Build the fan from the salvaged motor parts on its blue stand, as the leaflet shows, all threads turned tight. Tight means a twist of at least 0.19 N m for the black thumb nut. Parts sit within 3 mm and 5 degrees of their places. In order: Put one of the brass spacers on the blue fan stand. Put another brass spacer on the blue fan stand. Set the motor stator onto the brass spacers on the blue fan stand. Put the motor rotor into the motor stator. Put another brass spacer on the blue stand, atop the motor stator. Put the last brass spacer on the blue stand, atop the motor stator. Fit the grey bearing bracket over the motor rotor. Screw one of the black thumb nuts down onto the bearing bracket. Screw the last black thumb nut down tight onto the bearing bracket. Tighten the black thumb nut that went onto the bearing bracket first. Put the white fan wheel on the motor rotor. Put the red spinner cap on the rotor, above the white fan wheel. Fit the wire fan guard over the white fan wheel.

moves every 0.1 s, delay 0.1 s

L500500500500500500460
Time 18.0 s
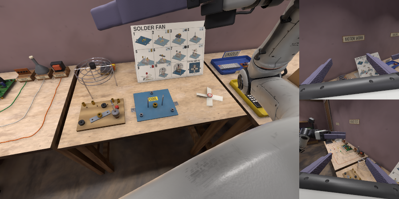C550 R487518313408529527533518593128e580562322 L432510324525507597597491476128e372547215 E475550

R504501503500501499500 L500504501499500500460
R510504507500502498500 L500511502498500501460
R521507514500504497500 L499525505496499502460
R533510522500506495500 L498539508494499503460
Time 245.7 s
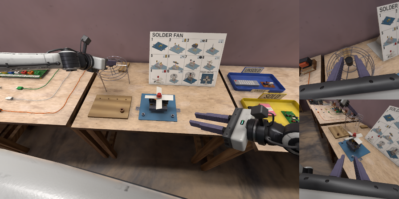C551 R543608312436557552563500578034e626573213 L445602398526555579595500468032e383534293 E513551

hold
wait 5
L500499501
hold
hold
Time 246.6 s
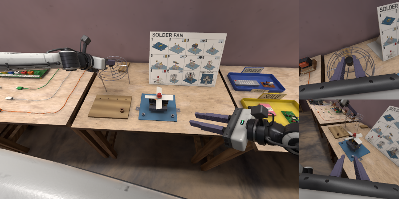C551 R543608312436557552563500578034e626573213 L445602399526556579595500468027e383534293 E513551

hold
L501489499
L503477497500501500500
L511468491500503500500
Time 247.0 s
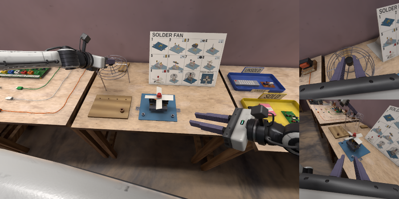C551 R543608312436557552563500578034e626573213 L446597398527556579595500467027e382532292 E513551

L519462485500506500500
L524459482500508500500
L527459480500508500500
L529461478500508500500e497490494
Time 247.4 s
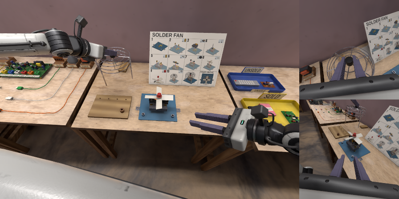C551 R543608312436557552563500578034e626573213 L456580391534556576591501458027e380524288 E513551

L531464476500509500500
L534470473500509500500
L537476471500509500500
L540483469500509500500
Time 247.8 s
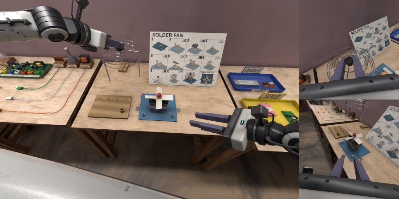C551 R543608312436557552563500578034e626573213 L470567379544556570584501447027e380521288 E513551

L541488468500509499500
L542494467500508499500
L542498467500508500500e512490511
L542501466500509500500
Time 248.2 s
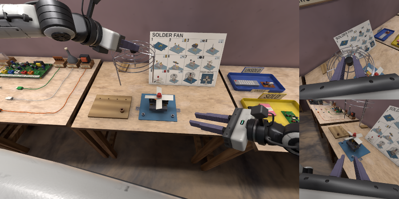C551 R543608312436557552563500578034e626573213 L486564366551556565578501438027e383519290 E513551

L542504466500509500500
L539512468500509500500
L535518472500509500500
L526522479500507499500
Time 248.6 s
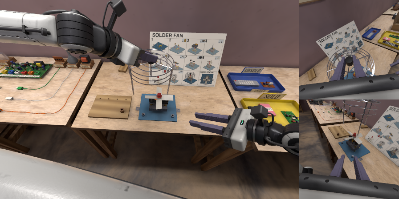C551 R543609312436557552563500578034e625573213 L504567353559556558569501428027e391516297 E513551

L518525485
L511528491
L507530494
L504531496
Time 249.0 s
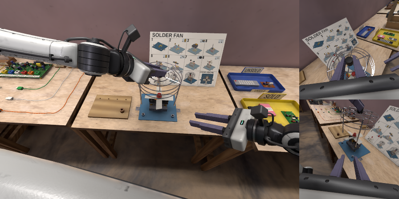C551 R543609312436557552563500578034e625573213 L512581346562555555566501425027e397525304 E513551

L502530498
L501527499
L500522500
L499512500
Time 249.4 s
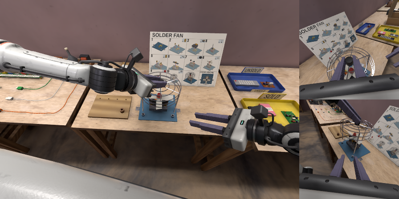C551 R543609312436557552563500578034e625573213 L512592346562555555566501425027e398531305 E513551

hold
hold
hold
L500505500
L500509500
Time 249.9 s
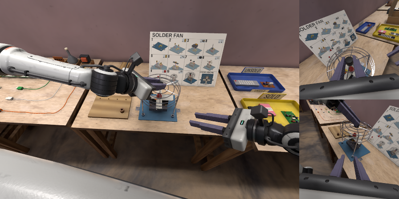C551 R543609312436557552563500578034e625573213 L512593346562556555566501425027e398533306 E513551

L500509499
L500507500
L500507500
L500508500
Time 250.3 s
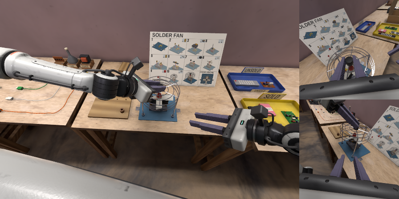C551 R543609312436557552563500578034e625573213 L512598346562556555566501425027e399537306 E513551

L500508500
L500507500
L500504500
hold
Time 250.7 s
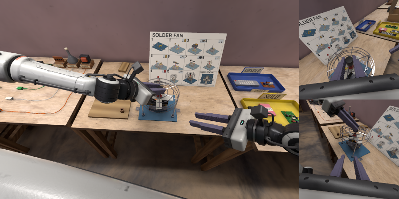C551 R543609312436557552563500578034e625573213 L512601346562555555566501425027e399539306 E513551

hold
L500501499500500501511
hold
hold
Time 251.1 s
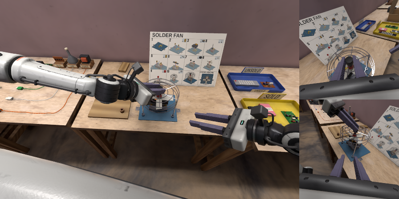C551 R543609312436557552563500578034e625573213 L512601346562555555566501425027e399539306 E513551

hold
hold
hold
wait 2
L496492497
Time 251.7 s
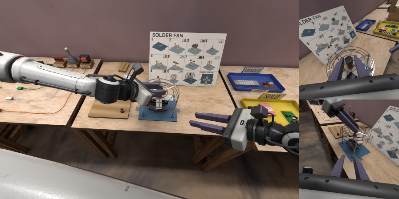C551 R543609312436557552563500578034e625573213 L512601346562556555566501425038e399539306 E513551

L491484495
L483481498
L476482503
L468485511499500500500
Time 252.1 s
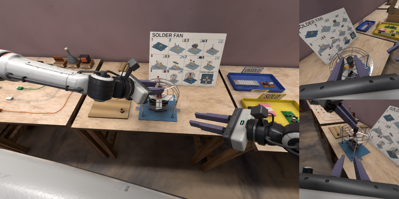C551 R543608312436557552563500578034e625573213 L508596345562556555566501425038e395535303 E513551

L460488517
L456494520499500500500
L456500520
L457507519
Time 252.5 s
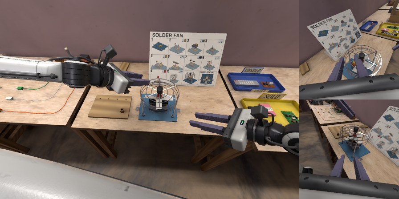C551 R543608312436557552563500578034e626573213 L489591352562556555566500425038e379529288 E513551

L460512518499500501500e483505478
L468513514
L478511510
L489506505
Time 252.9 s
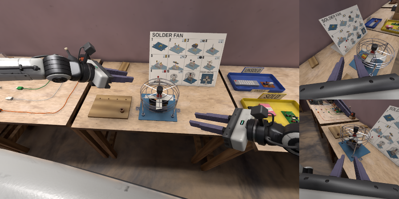C551 R543608312436557552563500578034e626573213 L475594358562557554566500425038e375530282 E513551

L496502502
L499500500
hold
hold
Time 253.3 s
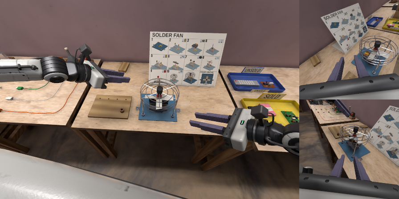C551 R543608312436557552563500578034e625573213 L472596359562557554566500425038e374530281 E513551

hold
hold
hold
hold
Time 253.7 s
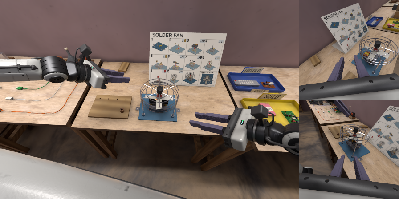C551 R543608312436557552563500578034e625573213 L472596359561557554566500425038e374530281 E513551

hold
hold
hold
hold
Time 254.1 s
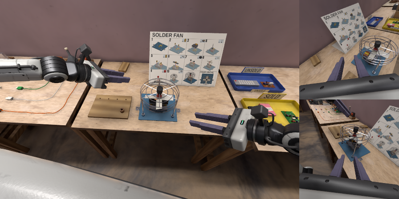C551 R543608312436557552563500578034e626573213 L472596359561557554566500425038e374530281 E513551

done
